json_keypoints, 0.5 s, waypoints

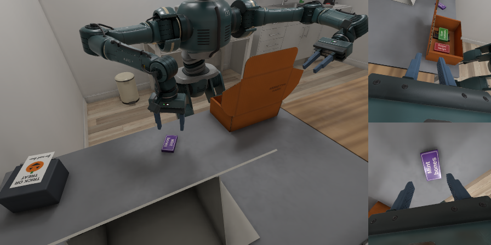R 433 -361 84, -1 0 -100, -53 -85 1, 69. L 490 203 197, -1 -82 -57, -100 2 -1, 34. Base. Camera 903 -503 489, -72 30 -63, 42 91 -5
{"right": {"points": [434.0, -360.3, 204.0, 456.4, -322.8, 83.7, 409.0, -398.6, 84.4]}, "left": {"points": [490.6, 302.1, 265.5, 462.7, 203.7, 197.0, 516.9, 202.8, 197.7]}, "base": [0.0, 0.0, 0.000]}

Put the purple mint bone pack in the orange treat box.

{"right": {"points": [436.4, -371.4, 137.3, 456.2, -339.9, 17.3, 415.3, -402.0, 17.3]}, "base": [0.0, 0.2, 0.000]}
